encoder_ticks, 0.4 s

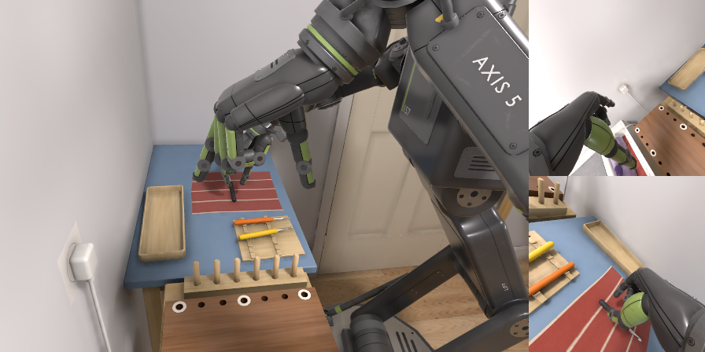R joints 42 45 -60 112 37 -64 36, 474 -143 62, 0 -1 -100, 91 40 0, 11, tips 15 28 124, 15 66 125, 6 44 73, -10 41 65, -21 39 59. L joints 72 73 -33 117 79 -98 35, 424 355 377, 0 0 -100, -100 0 0, 72, tips 15 12 123, 15 -106 124, 6 -43 75, -10 -40 66, -22 -39 60. Torso joints 432. Base. Camera 423 676 565, -3 -86 -50, -100 -1 7
2529,2563,1368,3320,2468,1317,2461,11,15,28,124,15,66,125,6,44,73,-10,41,65,-21,39,59,2862,2884,1667,3374,2945,934,2447,72,15,12,123,15,-106,124,6,-43,75,-10,-40,66,-22,-39,60,432,0,0,2048

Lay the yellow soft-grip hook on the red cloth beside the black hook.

2567,2546,1329,3300,2588,1375,2267,12,15,28,124,14,65,125,6,44,74,-10,41,65,-21,39,59,2862,2884,1667,3374,2945,934,2448,71,15,12,123,16,-106,124,6,-43,75,-10,-40,66,-22,-39,60,432,0,0,2048
